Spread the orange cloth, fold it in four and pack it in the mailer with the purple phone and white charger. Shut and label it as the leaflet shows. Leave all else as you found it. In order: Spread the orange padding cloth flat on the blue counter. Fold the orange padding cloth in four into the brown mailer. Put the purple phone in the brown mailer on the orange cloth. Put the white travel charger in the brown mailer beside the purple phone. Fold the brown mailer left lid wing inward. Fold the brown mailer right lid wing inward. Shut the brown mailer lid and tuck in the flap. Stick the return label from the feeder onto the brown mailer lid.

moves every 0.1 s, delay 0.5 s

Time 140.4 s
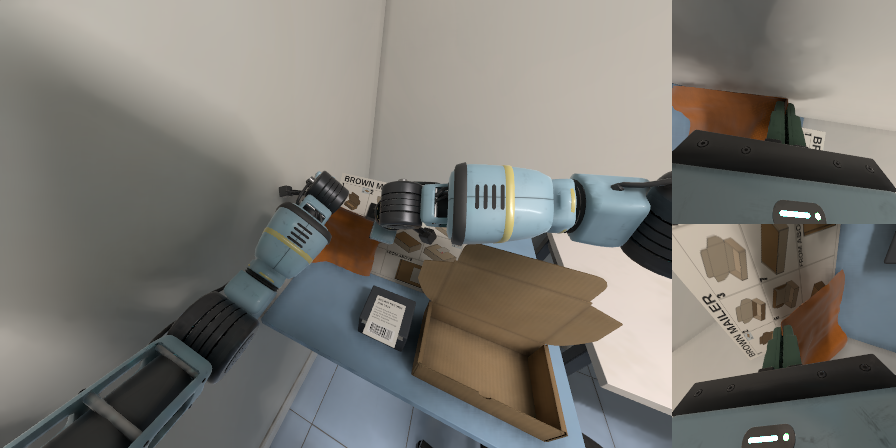C539 R529594367503572570468567433002e593537294 L483594394479556580529425560002e453586289

R486525465495500502500e494511503 L478521463489494506500
R487529468495501501500 L480527466492495504500
R488532470496501501500 L481531470495495503500
R489534472496500501500 L482535473496495502500
R489536473496500501500 L484536473496496502500
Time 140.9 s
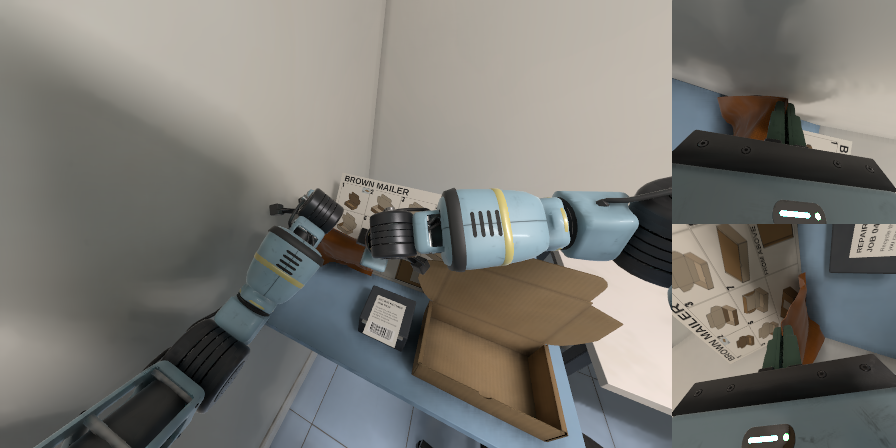C539 R522603352500576565465561429002e592541295 L475603379472563572528434569002e449597284

R489535473496501501500e488521503 L484536474497496502500
R489535473495501501500e488521502 L484537474497496502500
R489535473495500502500e489524500 L483536474497496502500
R489535473496500502500e489524499 L484535475497496502500
R490533474496500501500e488523499 L485535475497496502500
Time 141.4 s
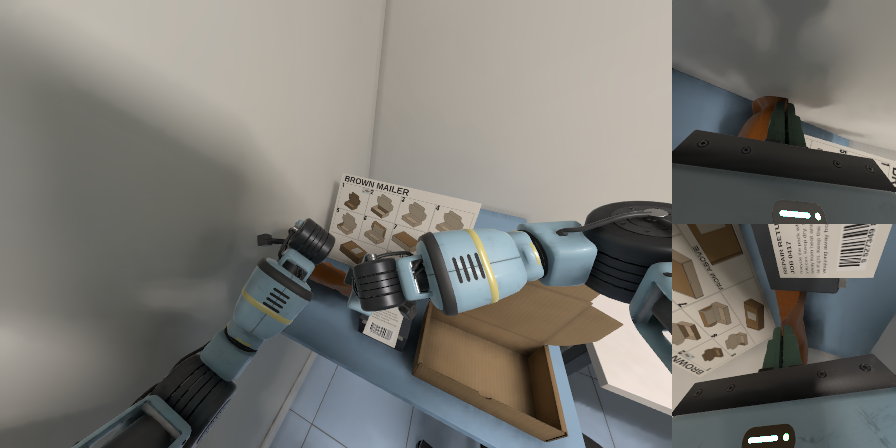C539 R514620336498580560463555425002e588550297 L467618362464571561526445579002e443609275

R491529477496500501500e489521498 L485532476497496502500
R491526480496501501500e490520498 L486528479497497502500
R491524481e489518498 L487525481498498502500
R492521483497500500500 L488521482498499502500
R493517486 L490516484
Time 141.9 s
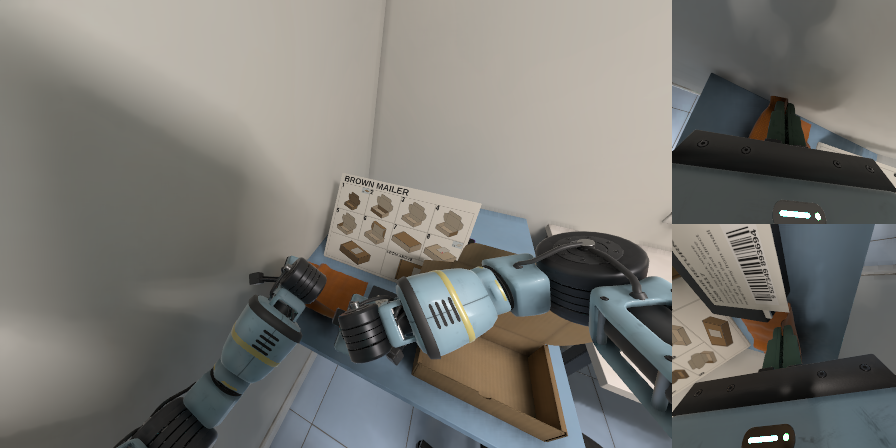C539 R507638322495584554461548421002e581562297 L460637348459574553523452585002e437619262

R496510491498500500500 L493510491
hold
R499505497
hold
R499505497499500501513 L497502499500499500513
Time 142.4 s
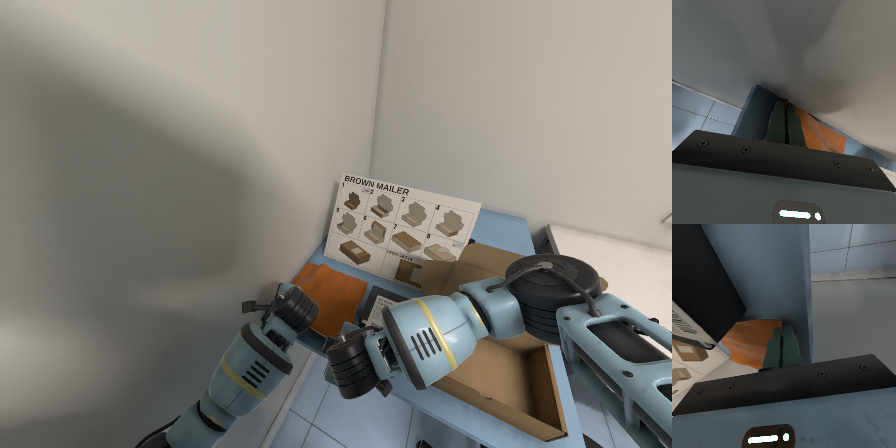C539 R503650314493586550461544419002e575572296 L455649338456576548522457588002e433624252

hold
hold
R497507493497499500500
R497507493497499500519 L498505499500500500517
hold
L497507499
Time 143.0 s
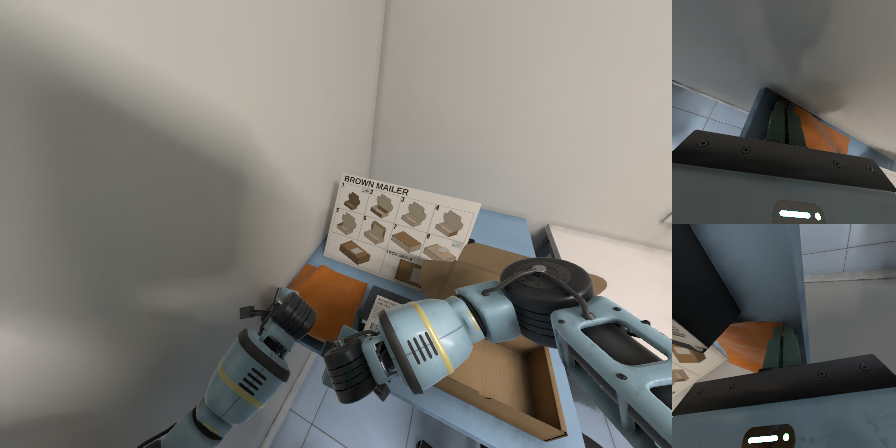C539 R502651313493586550460544419002e574574296 L453651336456576548522457588005e431625250

hold
hold
hold
hold
hold
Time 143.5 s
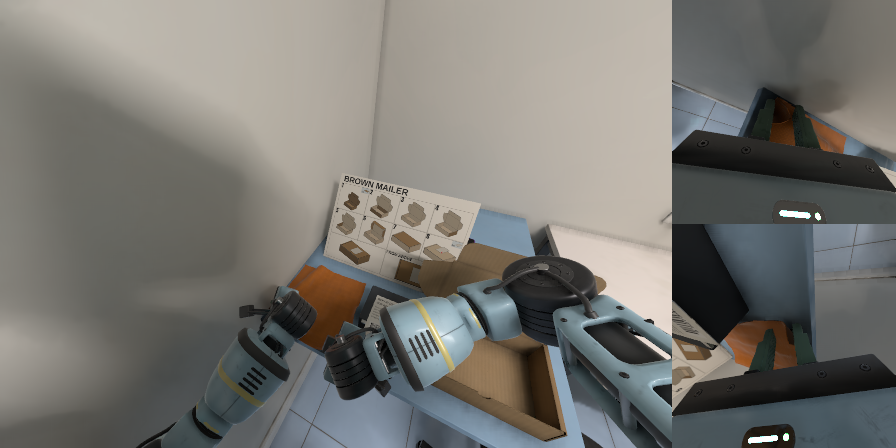C539 R502650315494585552460546421025e574573296 L453650336456575549522457587027e431625250

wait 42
R495509487 L497506498
R495503484 L500501495
R496496482 L503495492
R499489486 L506489490
R502482495498500501500 L508485491500500500510
R506478510495501501500e511479503 L507489496499501499500
R510476528491501500500 L505492502498503499500
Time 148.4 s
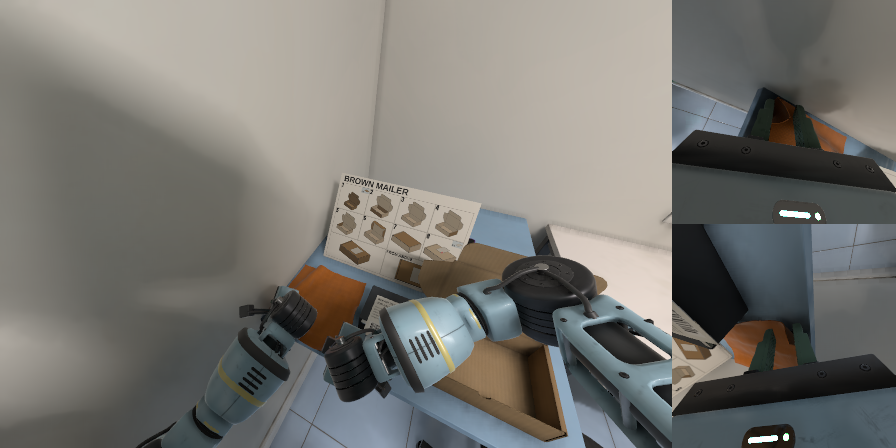C539 R502650314494585552460546420027e574573296 L453650336456576548523457588029e431625250

R511479538490502499500 L503493504498504498500
R512486540491502498500 L503494504498504498500
R513495542493502496500 L503494504498504498500
R514502546495503494500e492492503 L504493504498505498500
R514508547495503493500e485497504 L504493504497505499500
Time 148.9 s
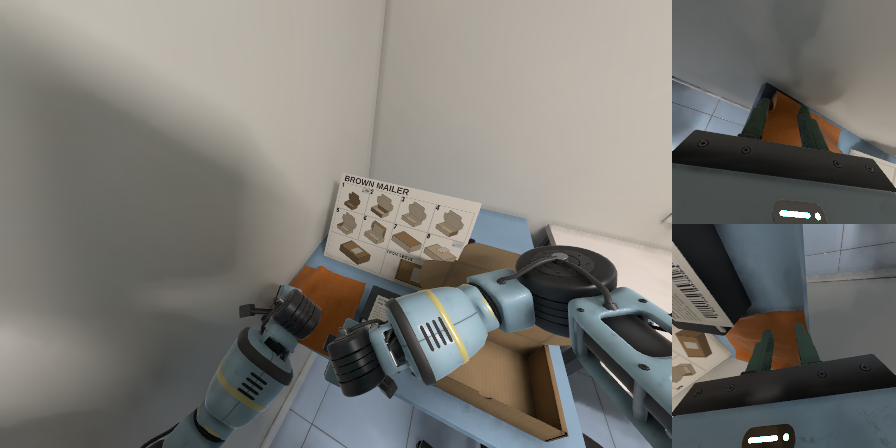C539 R503641312493589545460539417031e577568297 L457644333457577548523458588040e433625250

R514510547496502493500e480502504 L503493504497504499500
R514513546496502494500 L504494504498504498500
R513514545497502496500 L503493504498504498500
R511515541498501497500 L503493504498504498500
R508515534498501497500 L504493504498505498500
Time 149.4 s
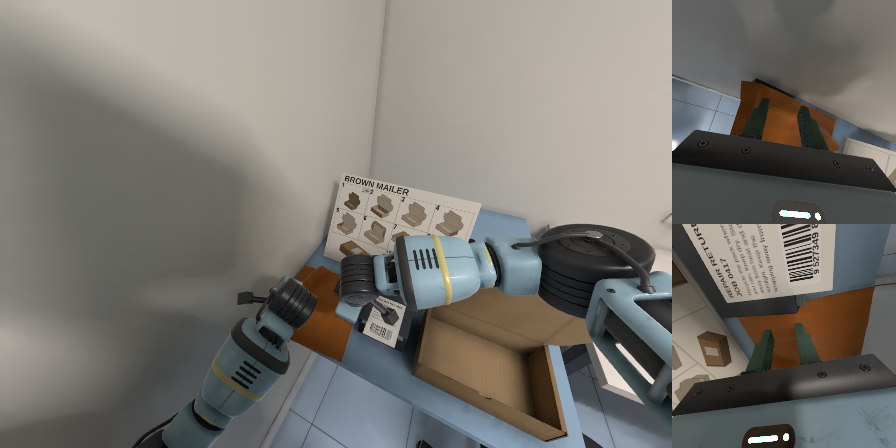C539 R511636336501595532458530414031e580559298 L459640335464580548529461587040e432624253

R505519522 L504494503497505498500
R503523512 L503493504497504498500
R501524505 L503493504498504498500
R500521501 L503493504498504499500
R500515499 L502496502
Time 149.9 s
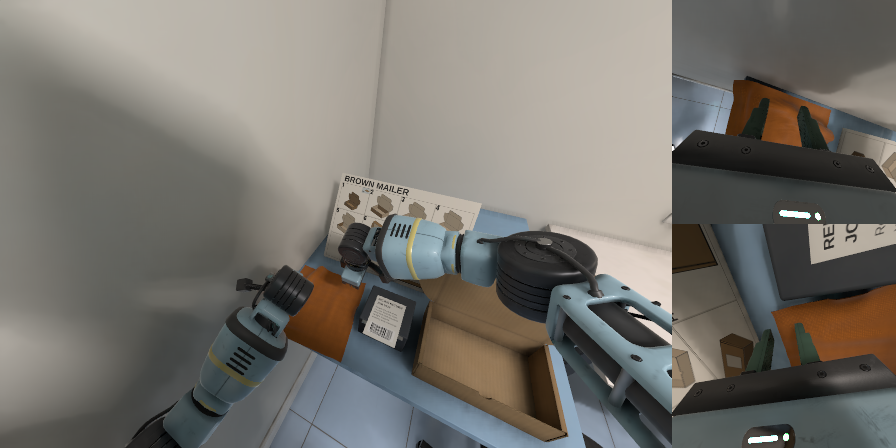C539 R518643359510596525458527414031e568564299 L461635338470583548535463586040e433622257

hold
hold
hold
hold
hold
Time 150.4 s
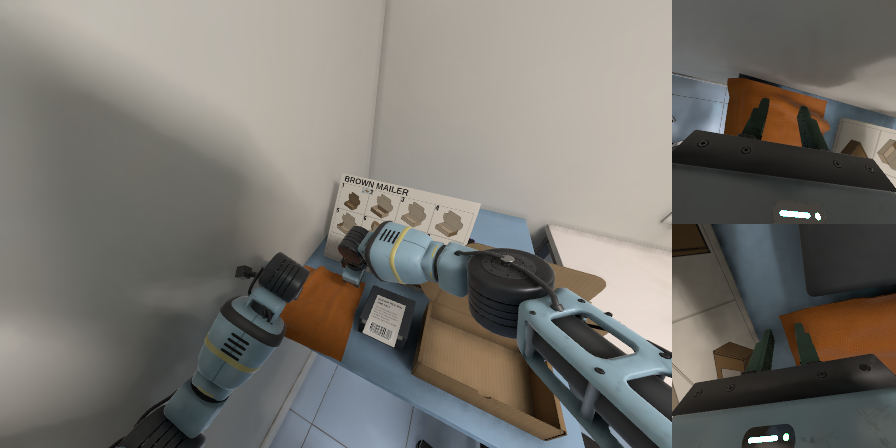C539 R519651365511596525457527414029e560571299 L462631340477585546541466584040e433620261

L500501503
hold
L500501503
hold
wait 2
R501510499
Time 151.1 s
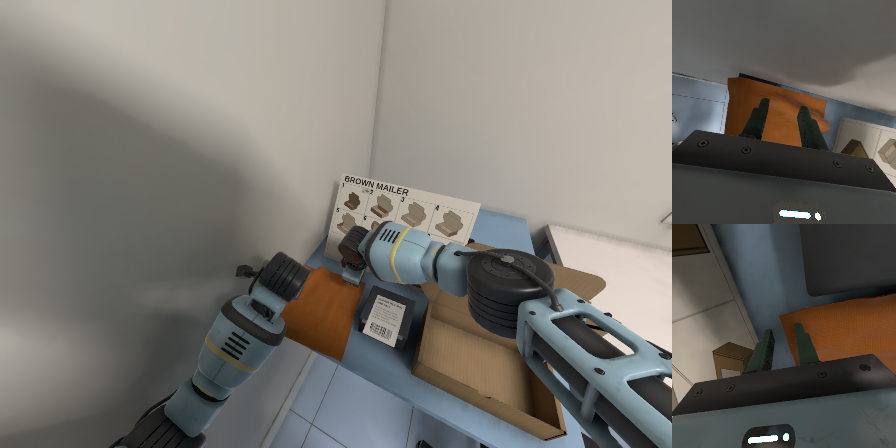C539 R519651365511596524458527413029e559571298 L462632340476586546541466585040e433620261

R502505499
R504503498e504496501
R507502497
R510502496
R512502496
R512502496
R511500496500500499500 L500502501
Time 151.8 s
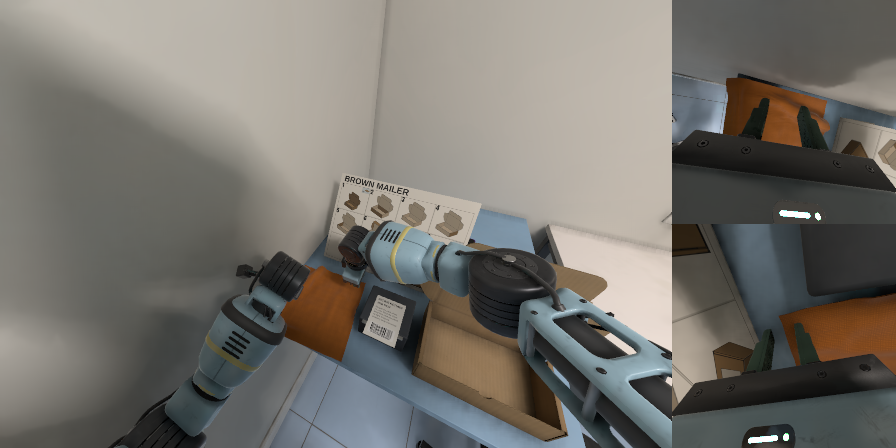C539 R519651365511596524458527413030e560570298 L462632340476586546541466585040e433620261

R507491497 L503505506497500501500
R501481496500500500510 L506509512493500502500
R492480487499499504500 L508511515492500503500
R487487475497499507500 L508511515492500503500
R481492466496499509500e519494499 L508510515492501503500
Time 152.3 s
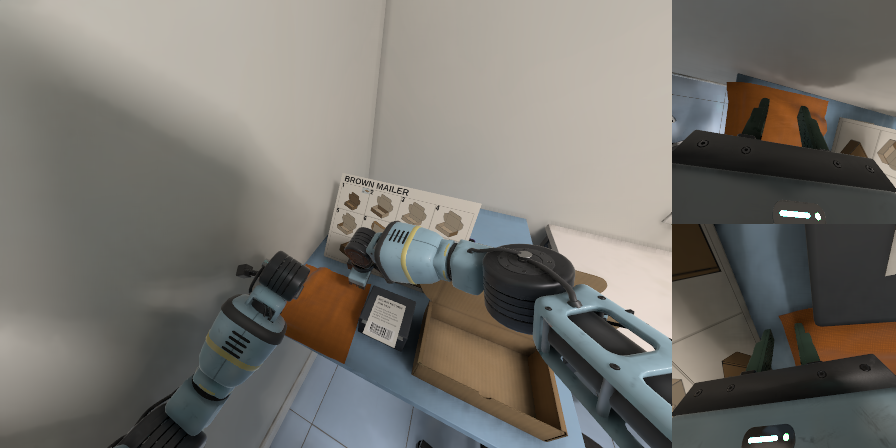C539 R524651363511596525458527414030e566569298 L462632340476586546541466585040e433620261

R477494462496499510500e518495498 L507510515492500503500
R477495460496498511500 L507511515492500503500
R479495462496498510500 L507509515493500503500
R487498476497499506500 L505506509496500502500
R495499492
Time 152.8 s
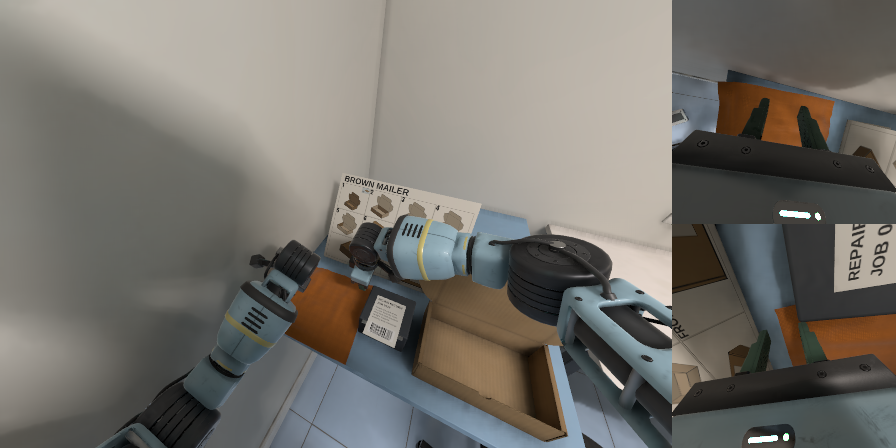C539 R522643357507597523457524413041e574564298 L466636346473589536542477588040e439615268

R499500500499500501500
hold
hold
hold
hold
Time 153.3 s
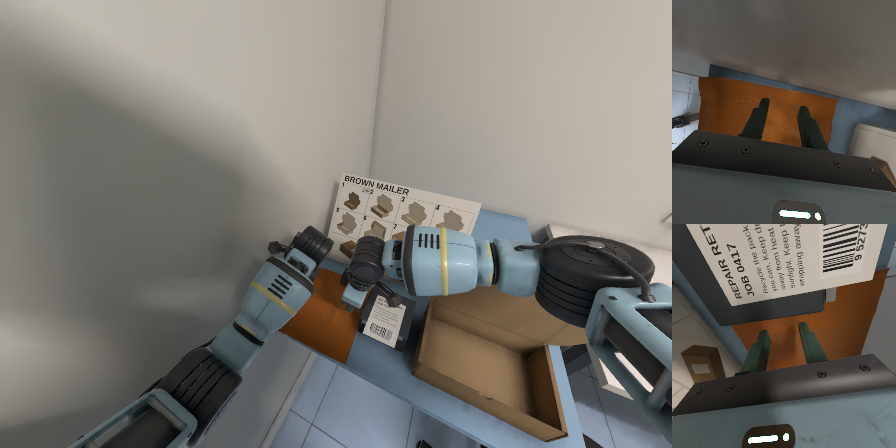C539 R511640338490598518457511411041e582563297 L469641353468592524543491590040e446606276

R500501499 L500500499
L500500498
hold
hold
L500501500
hold
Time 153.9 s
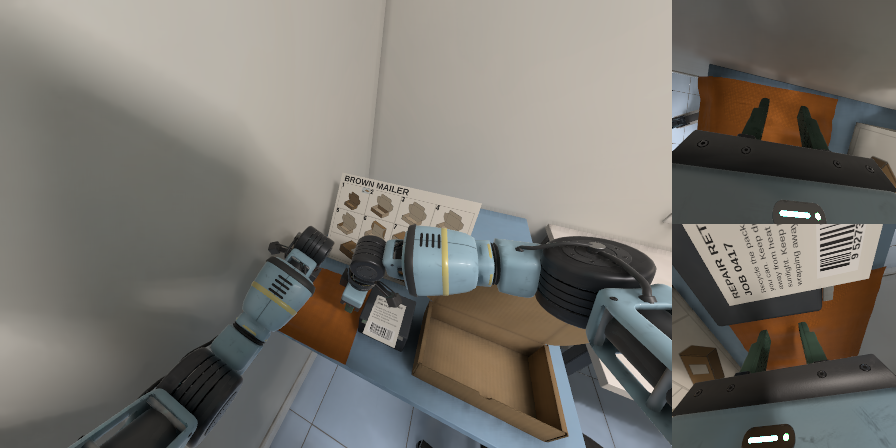C539 R511640338489598517457510411041e582564297 L469641353468592525543491590040e446606276

R499505498498500501500 L500505500498500501500
R497514494493500503500 L500513499495500502500
R496520493492500504500 L500518499494500503500
R497520495495500503500 L500520500495500502500
R498518498498500501500 L500518500497500501500
R499517499 L499517500
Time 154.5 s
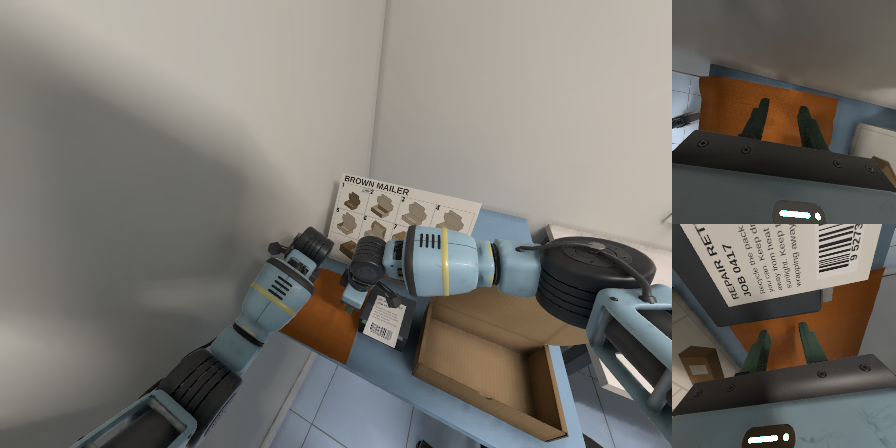C539 R511640338489598517457510411041e582564297 L469641353468592525543491590040e446607276

R500512500e496503500 L499512500
R500505500 L500506500
hold
hold
R501503500500500500490 L500502500500500500490
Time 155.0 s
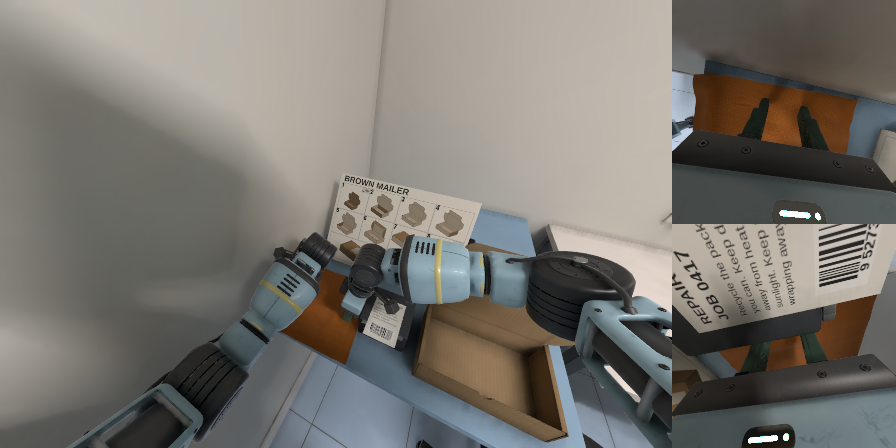C539 R510649336484598507456500410041e580570295 L469650352465592517544500590040e449604277

R501503500500500500490 L500502500500500500490
R500503500499500500490 L500502500500500500490
R500503499499500500490 L500502500500500500490
R500503499500500500490 L499502500499500500490
R501503499500500500490 L499502499499500500490
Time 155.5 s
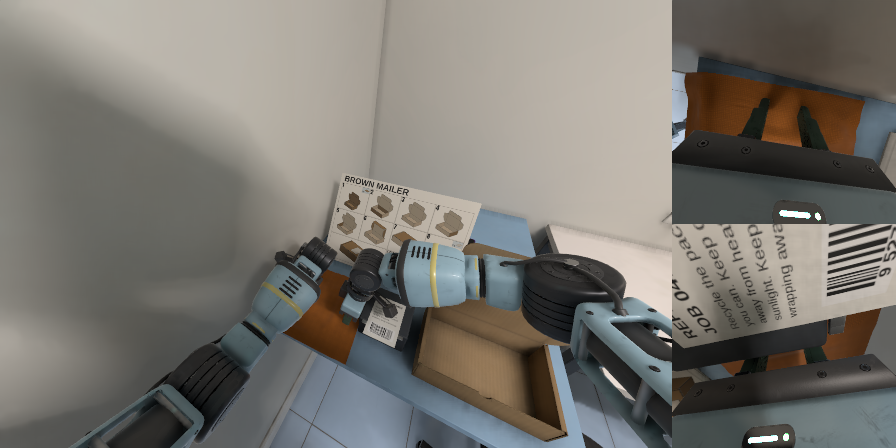C539 R510652336484598508456500410041e580571296 L469653353465592517544500590040e449605277

R501503500499500500490 L500502500500500500494
R501503500499500500494 L500502500500500500494
R501503500500500500494 L500502500500500500495
L499502500500500500495
hold
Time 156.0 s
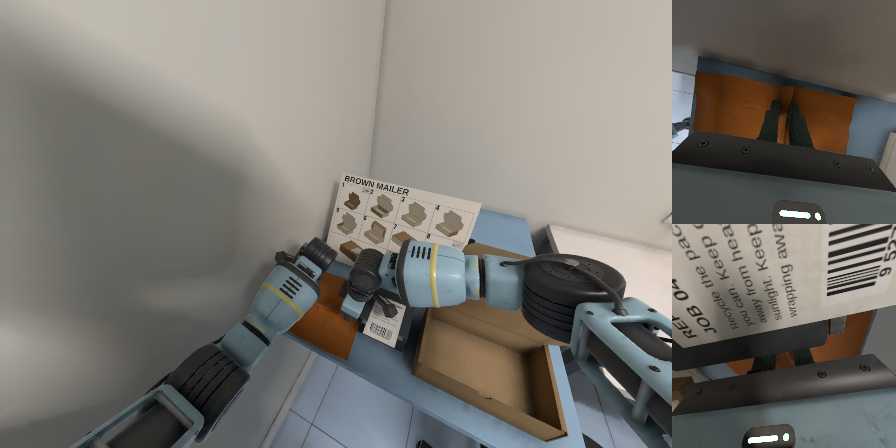C539 R509652336484598508456501410021e580571296 L469653353465592517544500590012e449605278

hold
hold
hold
hold
hold
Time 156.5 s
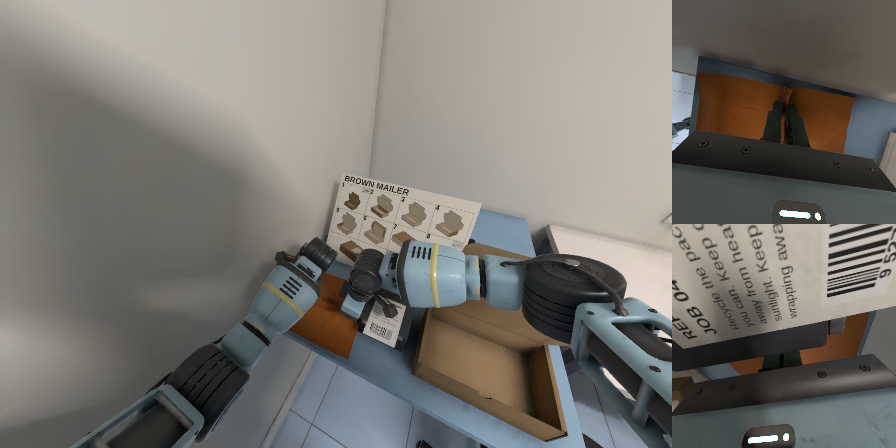C539 R510652336484598508457500410003e580571296 L469653353465592518544499590009e449605277

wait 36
R502489504505500498500 L502489505504500498500
R504476508510500496500 L505476510509500495500
R504468511512500495500 L507469513511500494500
R505470511513500495500 L508470514512501494500
R507471515514500494500 L509471517514501494500
R508472518515500493500e500478503 L509472518516500493500
R509472520516500492500 L509472519516500492500
R509471519517500492500 L509472520516500492500
R509472519516500492500 L510472520517500492500
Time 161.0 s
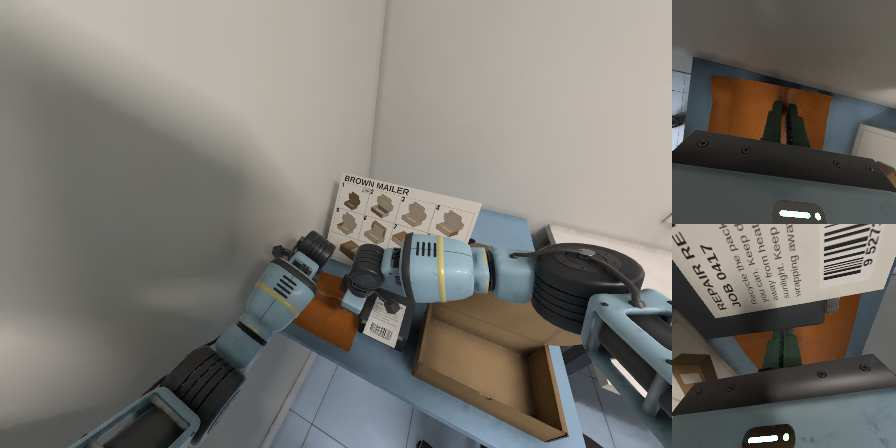C539 R511644338489597520457513411003e582565296 L471644356470591527543487589009e447606277

R509474518515500493500 L510473518516501493500
R505484511510500495500 L506484511510501495500
R502495504
L500500500
hold
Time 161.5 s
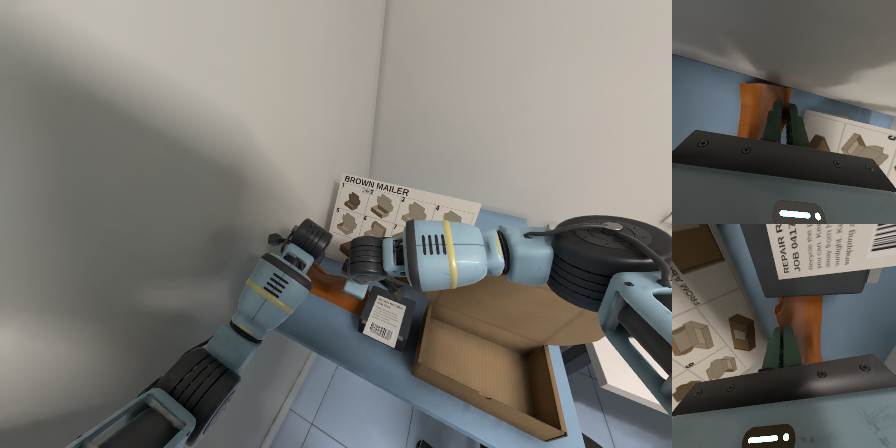C539 R515630347500590544460540418003e582555298 L475630365481584550540460583008e445606277

hold
hold
hold
R496511494502499500500 L496511494502498500500
R492521487504497499500e494511501 L492521488504497499500
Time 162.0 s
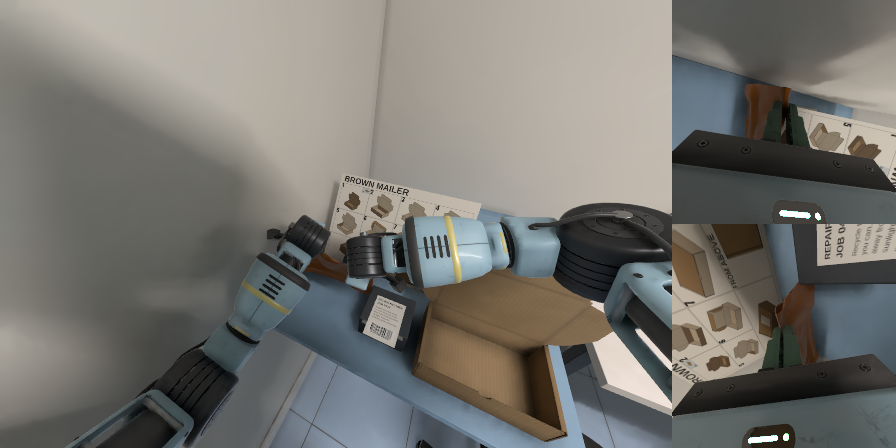C539 R517620353507580559464558426003e582551298 L478621371488575565536442573008e444607276

R489523480504497499500e492512501 L489523481504497499500
R487516478504497499500 L488516478504497499500
R486512473504498499500 L487512473504498499500
R486509469503498499500 L485510470503499499500
R485507469503498499500 L485509469503499499500
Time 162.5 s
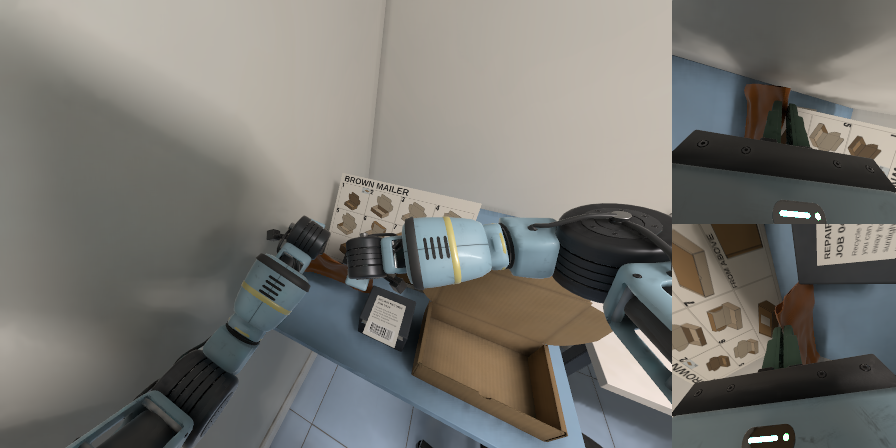C539 R517622352507580560465558427003e581553298 L478622370487574566535442573008e444608275

R485509469503499499500e482510502 L485510469503498499500
R486513471505499498500e478512501 L486513471505498498500
R487516473507498497500 L487517473506498497500
R487519474508497497500 L488520475508498497500
R489522476509498496500 L489523477509498497500
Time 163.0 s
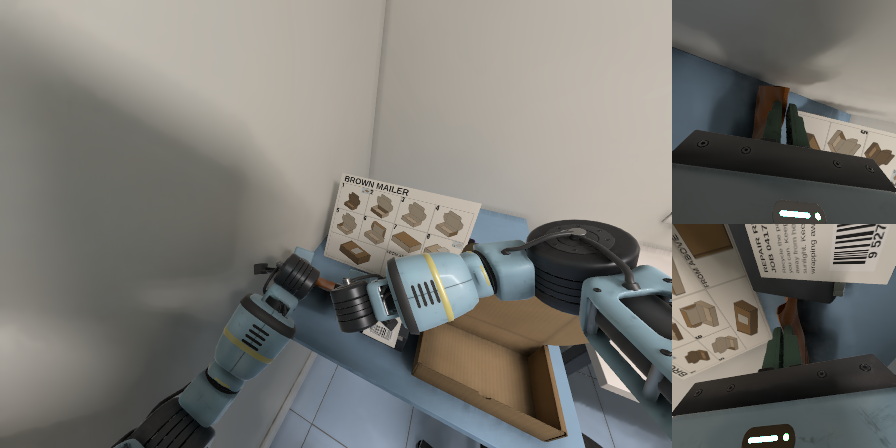C539 R510631339506575566470564430003e576559299 L471631357486570570530435570008e435620261

R491520480510498496500 L491521480509498497500
R491518482509499497500 L492518483509499496500
R492515485509499497500 L492516485509500497500
R493513487508500497500e478515493 L494514487509500497500
R496507493505500498500 L497508492
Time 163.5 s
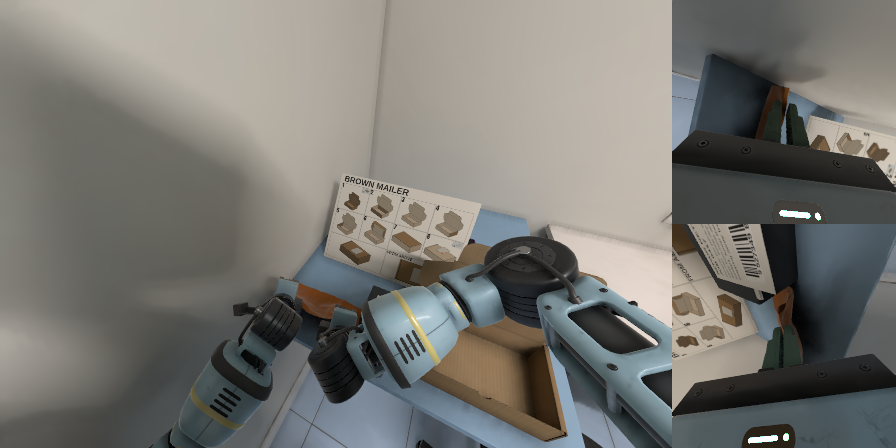C539 R502639323506567574475573436003e565567298 L463639342486563577525427564008e425627242

R499502498
L500500501500500500500
hold
hold
R500499499500500500509 L500498500500500500510
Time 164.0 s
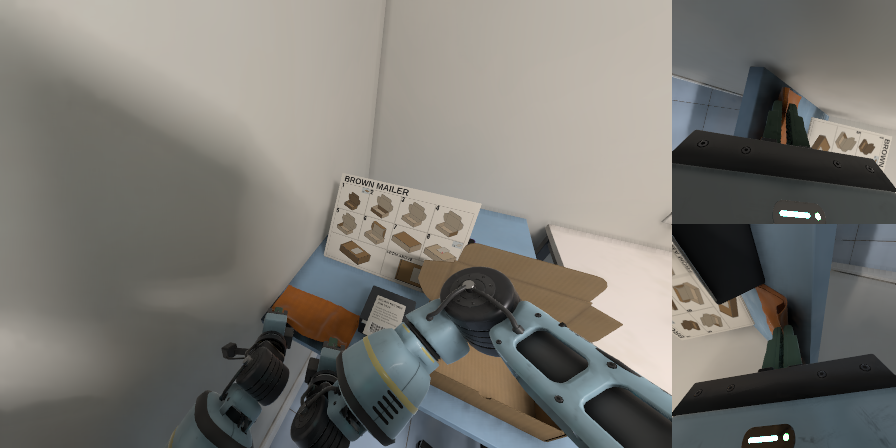C539 R498648314509553584481584449003e552579294 L459648332488549586519416551008e419630225

R500497500500500500520 L500497500500500500514
R500496500 L500497500
R500496499 L500497499
R499491491 L500493494
R499484483499500500518 L501490489500500500518
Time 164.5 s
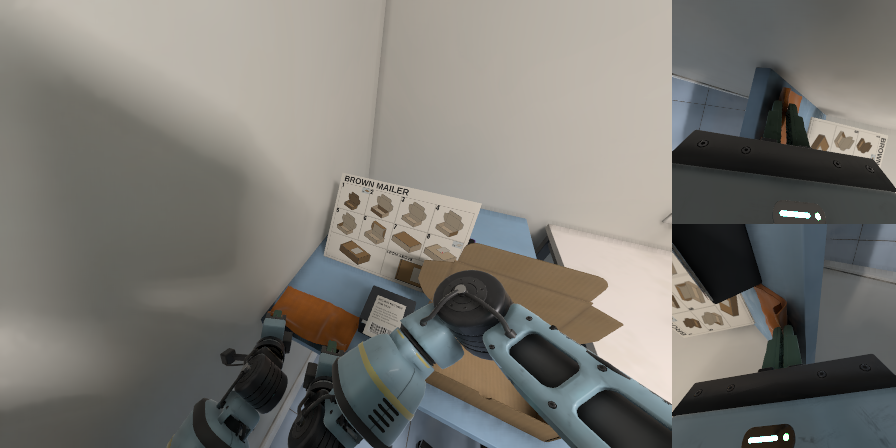C539 R497648313509552585482585450003e551579294 L458649332488548587518415550008e418630223

R500482488495499502500 L503486487497500500500
R502482499490497503500 L503483488493499501500
R505482511485496505500e532471511 L503480495489498501500
R506481519481495506500 L503479501485498501500
R506480523479494506500 L503476505482498501500
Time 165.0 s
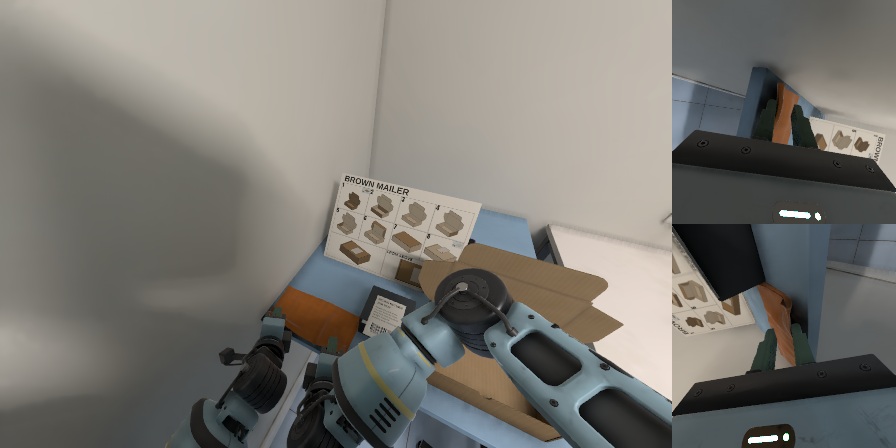C539 R497646312509552585482585450023e551578294 L458647331488548587518415550022e418630223

R506480523479494507500 L504476507480498502500
R506479523479494507500 L504474509479498502500
R505480520480494506500 L503476508480498501500
R503487512488497505500 L501485504487499501500
R501495504496499502500
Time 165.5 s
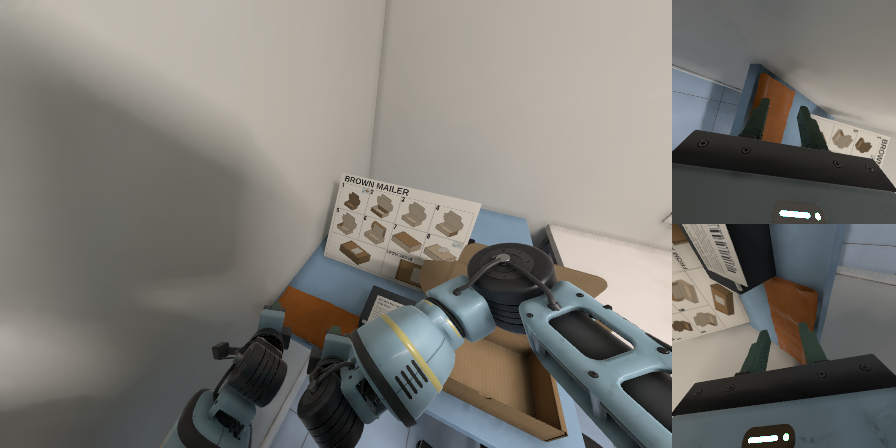C539 R499635313500569572480571432041e564567299 L460637327486561578518424563040e422630228

L499500499
hold
R499502501500499499515 L501501500501498499515
R494509508497489497500e494496502 L505505499507492495500
R489516516495478494500 L508510498513486492500
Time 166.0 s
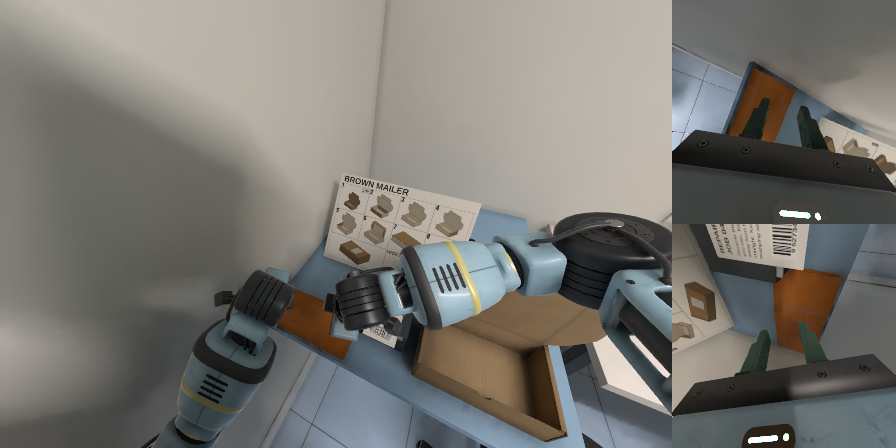C539 R501625323485588544481541411041e582555298 L461625330483583553518450584040e434625250

R488519520494474492500 L509512497516483490500
R488519520494473492500 L509512498516483490500
R488519520493473492500 L509512497516483490500
R489517518494475493500 L509511497515484490500
R493510511497484496500 L506507498509490494500
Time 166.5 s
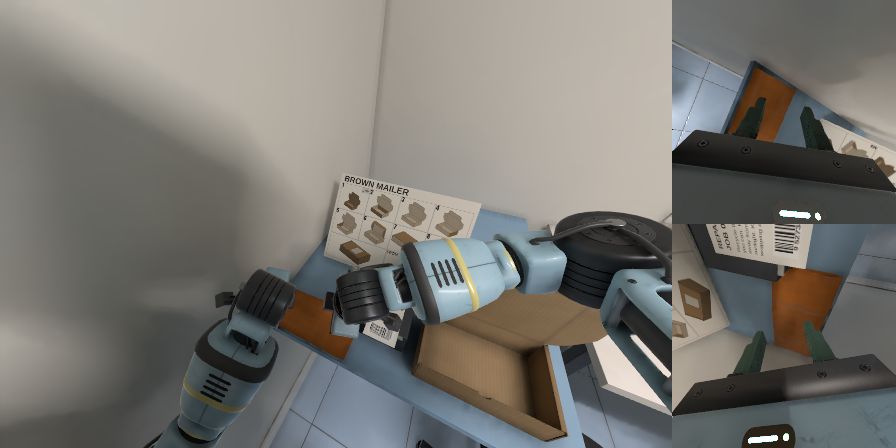C539 R500626325483590541488539409056e582554298 L462626330482582555512446583055e435626249

L502502499503497498500
L500500500
R500500500500500500500
hold
R500500500
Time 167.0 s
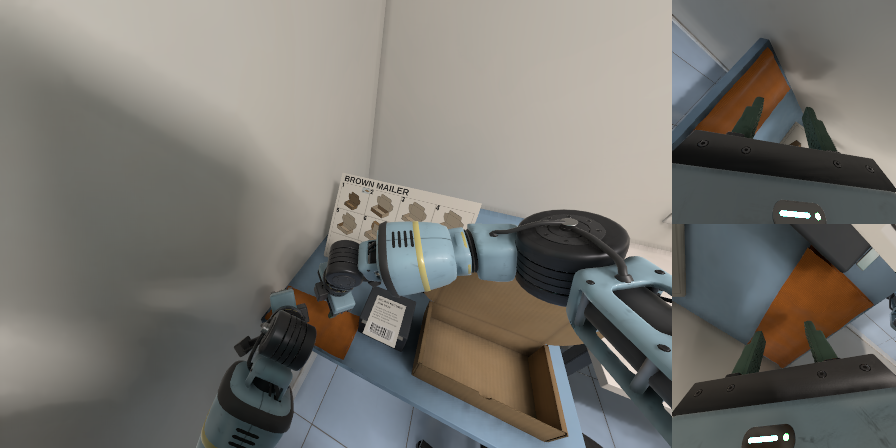C539 R494636336482596521538526411056e570556300 L467632328476567570476426563055e441630233

hold
hold
hold
R501499500
hold
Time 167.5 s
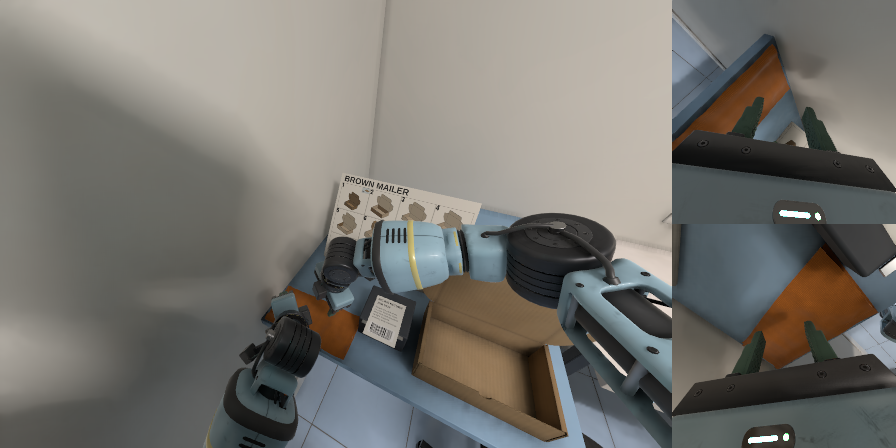C539 R493637336482596519543525413056e569557300 L467633328475566571473425560055e442630232

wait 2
Le496500502
Le485499510
Le476497517
L499500500e474495520
Le477494518
hold
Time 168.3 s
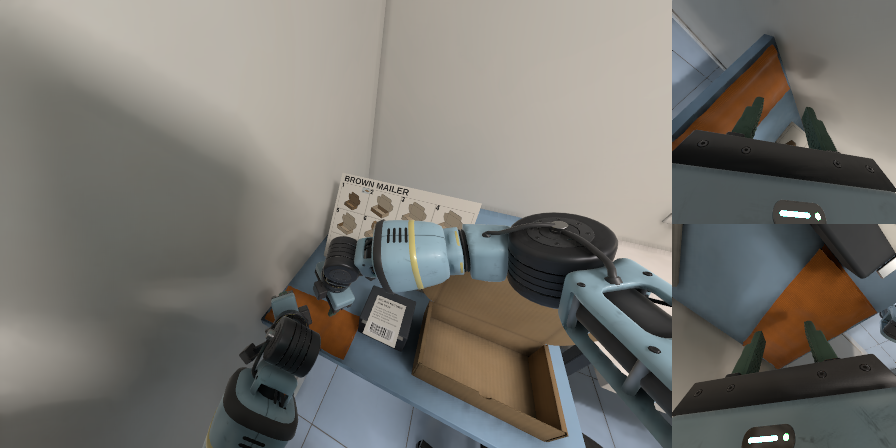C539 R493637336482596519543525413056e570557300 L467633328475566571473425560055e442630232

L500500500500499500500
hold
hold
hold
R497502502499494498500 L503505499496501487500
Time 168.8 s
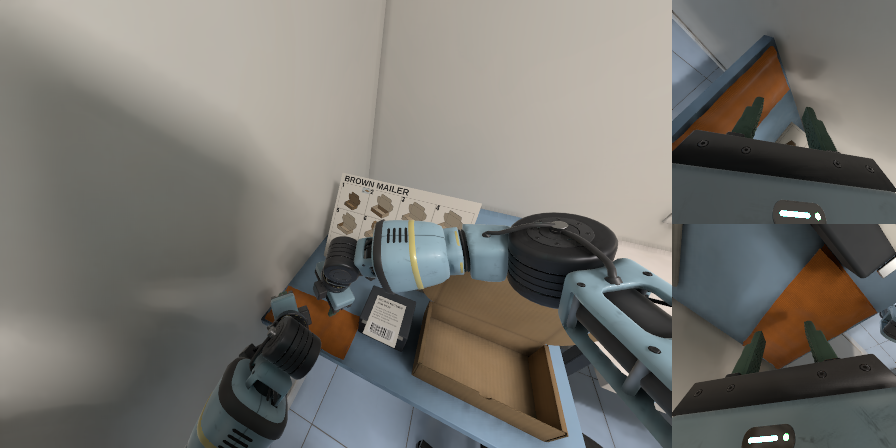C539 R493637336482596519543525413056e570557300 L467633328475566571473425560055e431628240

R495503503497487496500 L508509497492502473500e497503490
R494503503496485496500 L509510496491502468500
R494503503496486496500 L510509496491502468500
R495504503496486496500 L511507496491502469500
R495504503496485496500 L512506497491501470500
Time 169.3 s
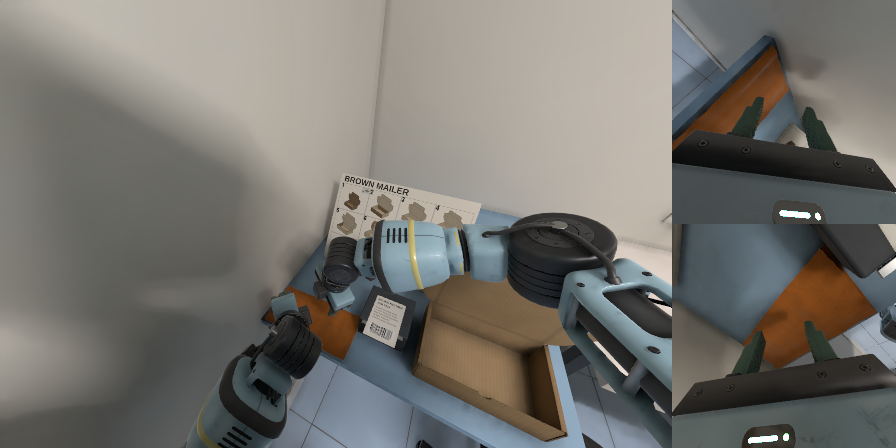C539 R493637336482596519543525413056e569557300 L467633328475566571472425560055e430628241

R495503503496485496500 L510506497488496477500
R495503503496486496500e480502499 L508506497485489486500
R495503503496486496500 L508506498482483495500
R495503504497486496500 L507506498479479503500
R495504504497485496500 L507505498477478506500
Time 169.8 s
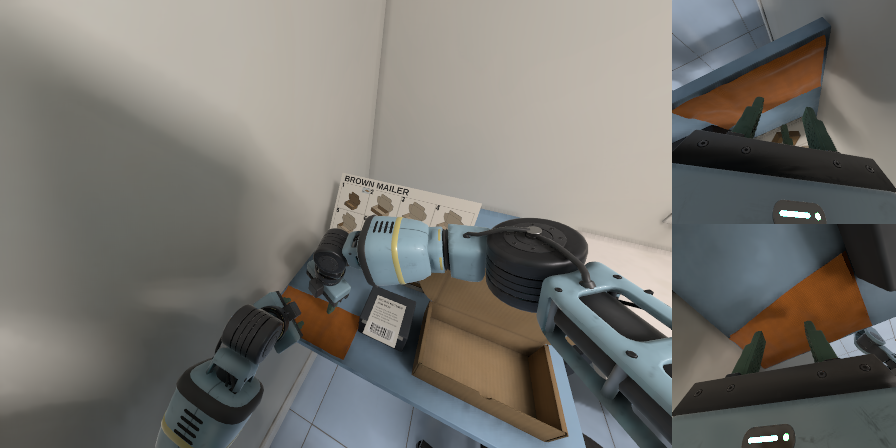C539 R491639338486599508565516426056e562559300 L472637327518578560442459570055e430630234

R495503504497486496500 L507505498479479506500
R497502502498492497500 L504503498486487504500
L501500499495496502500
R500500500500500500500
hold
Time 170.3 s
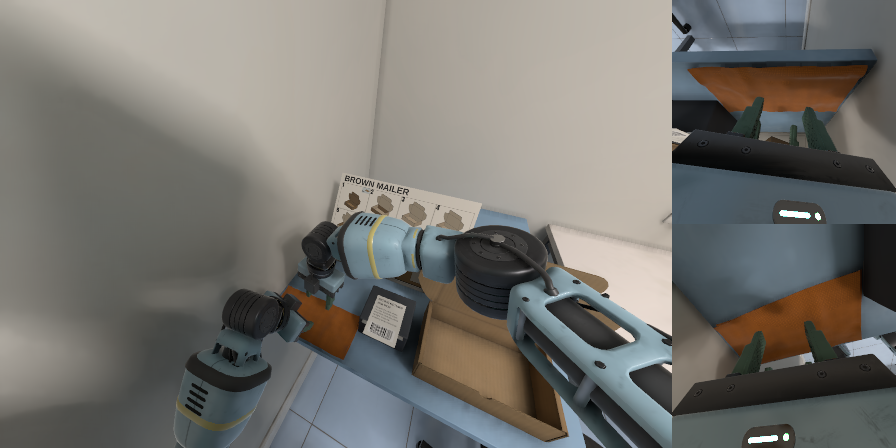C539 R488641340493600498584505445056e551562299 L477641325524588541420494559055e442629239

hold
R501507500 L500508500
R501514500 L501515500
R501518499 L501519500
R500517500 L500517500
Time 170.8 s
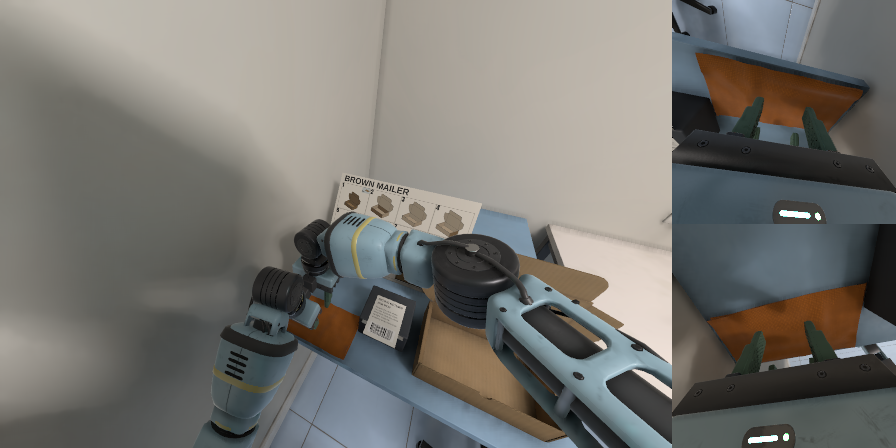C539 R487642341497600494590500456056e544564297 L479642324512596525410500543055e450625247

R501517500 L500518500
R501516500 L501516500
R501510500 L501510500
hold
R500503500
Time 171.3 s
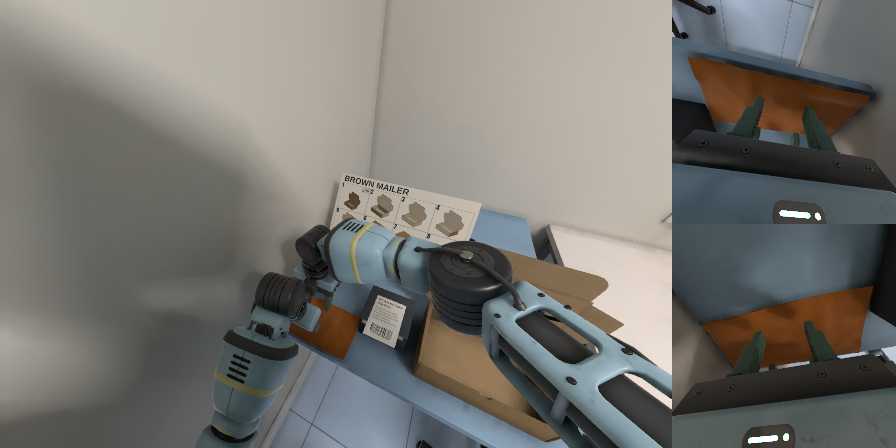C539 R487646341497600493590500456056e543567296 L479646324512596525410500543055e450626245

hold
R500503500500500500490 L500505499500500501490
hold
hold
hold
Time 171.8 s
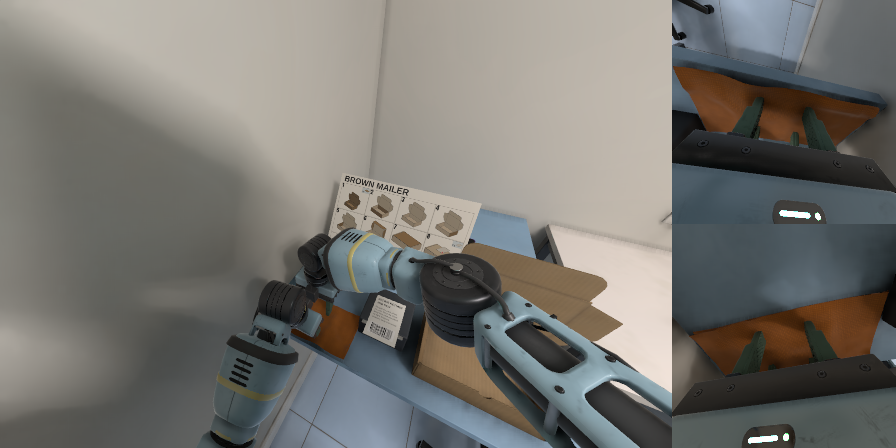C539 R487652341497600494590500456055e541571295 L479652325512596525410500543055e449626243

R500503500499500500490 L498505500499500501490
L498505500499500501490
L498505501500500501500
hold
R500503500500500500490 L498505500500500501490
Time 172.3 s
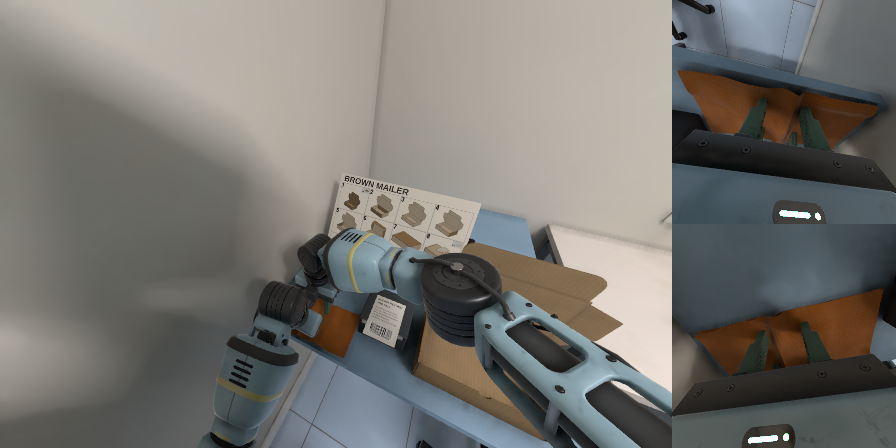C539 R487652341497600494590500456046e542571295 L480652325512596525410500543045e449627243

R500503500500500500490 L498505500500500501490
R501503500
hold
hold
R501503500500500500490 L499505500499500501490
R501503500500500500490 L499505500499500501490
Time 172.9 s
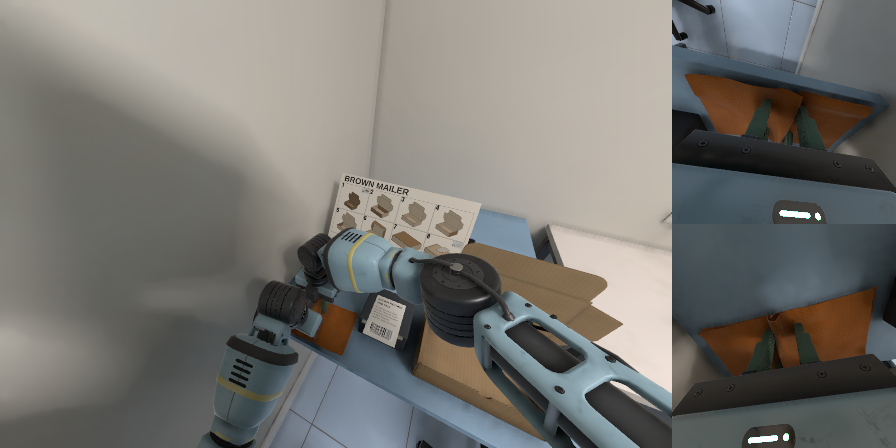C539 R487652341497600494590500456026e541571295 L480652325513596525410500544030e449627243

hold
hold
R500503500499500499492 L498505500500500501493
hold
hold
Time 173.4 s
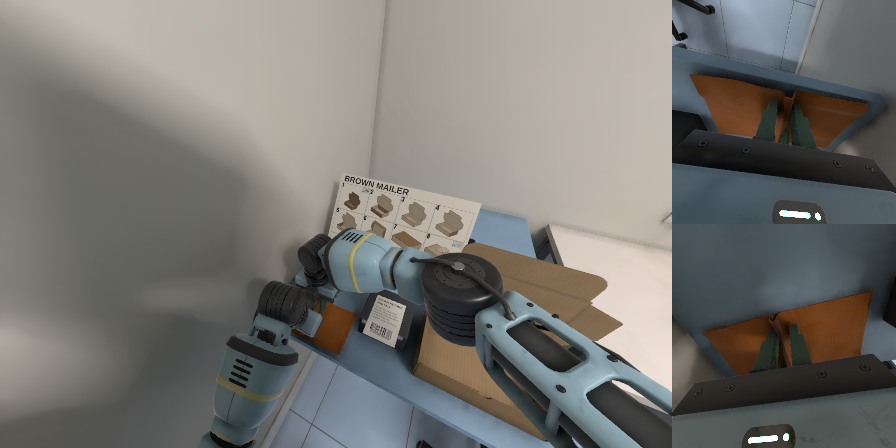C539 R487652341496600495590501457017e542571296 L480652325513596525410500544016e449627243

hold
R501503500500500500495 L499505500499499500495
L499505500499499500495
hold
hold
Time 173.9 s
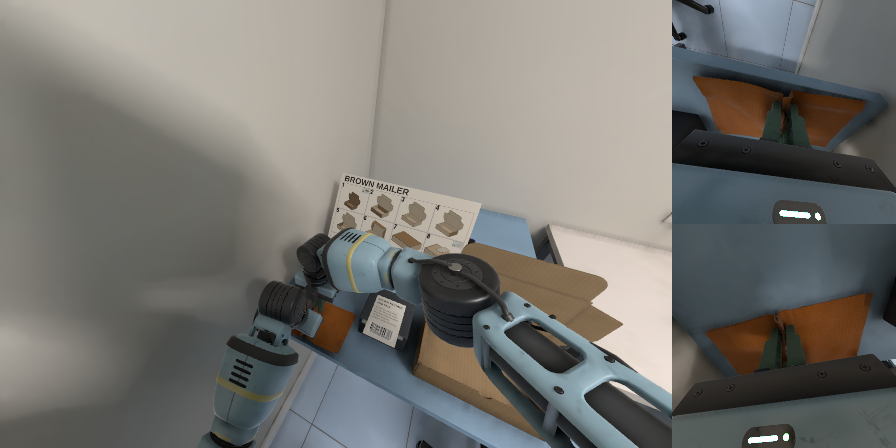C539 R487652341497600494590500457009e541571295 L480652325512596526410500544010e449627243

hold
L499505500499500501490
hold
hold
hold
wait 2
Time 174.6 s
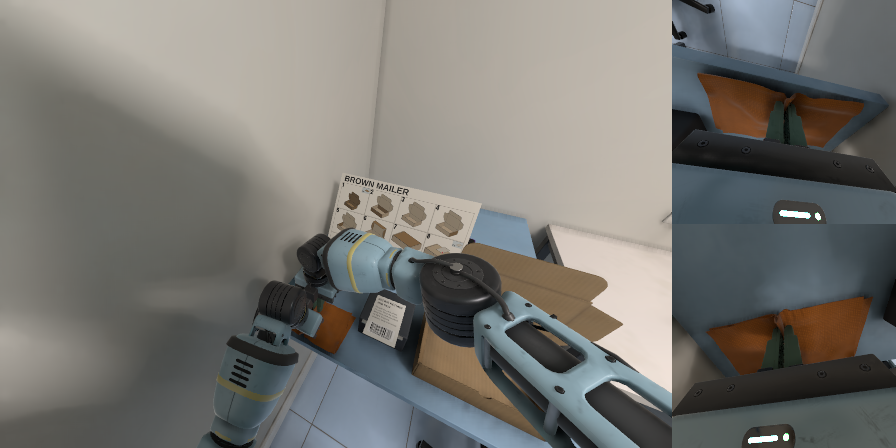C539 R487652341497600494590500457004e541571295 L480652325512596525410500543004e449626243

hold
R506492500502504504500e523489508 L501494500502504505500
R511482500505508508500 L503482501505508509500
R514473500506510511500 L506472503506510511500
R514471498506511511500 L507471501506511511500
R514470499507512512500 L507470502508511511500
R515470499509513513500e550478499 L507471503509512512500
R517470499511513514500 L509471504511513513500
